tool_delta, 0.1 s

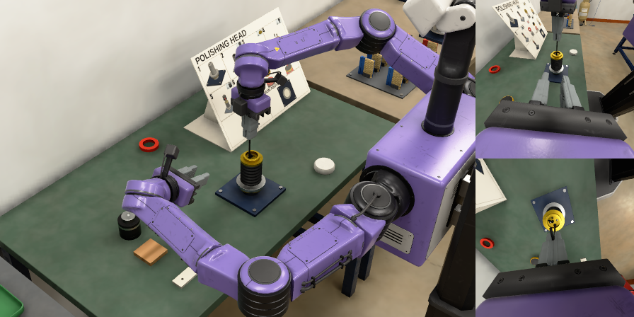R 41 1002 1334, 0 100 0, 67 0 -74, 3. L -82 987 1147, 48 38 79, 81 15 -57, 25. Base. Camera 1215, 1 63 78, 100 -1 0

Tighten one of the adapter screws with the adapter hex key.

R500501498500500438497 L500500500 B500500500
